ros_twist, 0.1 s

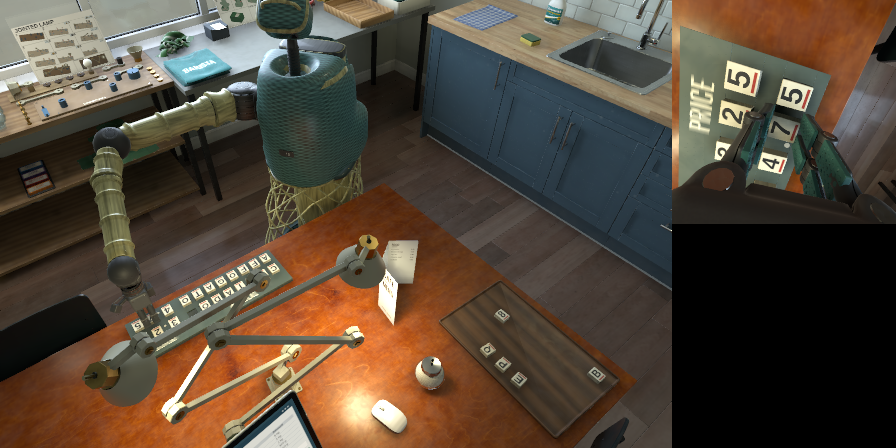R 893 -214 43, 0 0 -100, -58 -82 1, 35. Base. Camera 1499 675 1301, -66 -25 -71, -32 95 -3

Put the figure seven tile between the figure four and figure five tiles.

twist: {linear: {x: 0.000, y: 0.000, z: 0.000}, angular: {x: 0.00, y: 0.00, z: 0.00}}
gripper: {position: 0.021}
cmd_vel: {linear: {x: 0.000, y: 0.000}, angular: {z: 0.00}}
